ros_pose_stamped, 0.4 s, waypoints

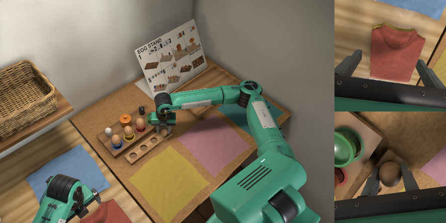R 598 -209 37, 0 0 -100, -71 -71 0, 42. L 477 280 169, -1 0 -100, 0 -100 0, 110. Base. Camera 90 266 1070, 44 -43 -79, -69 -72 1
right_pose: {position: {x: 0.5979, y: -0.2089, z: 0.0369}, orientation: {x: -0.924, y: 0.382, z: -0.002, w: 0.001}}
right_gripper: {position: 0.0418}
left_pose: {position: {x: 0.4772, y: 0.2803, z: 0.1691}, orientation: {x: -1.000, y: 0.000, z: 0.004, w: 0.002}}
left_gripper: {position: 0.1100}
base: {forward: 0.0000, left: 0.0000, turn_left: 0.000}

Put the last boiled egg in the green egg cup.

right_pose: {position: {x: 0.5979, y: -0.2089, z: 0.0869}, orientation: {x: -0.924, y: 0.382, z: -0.003, w: -0.001}}
right_gripper: {position: 0.0384}
left_pose: {position: {x: 0.4772, y: 0.2801, z: 0.1692}, orientation: {x: -1.000, y: 0.000, z: 0.001, w: 0.000}}
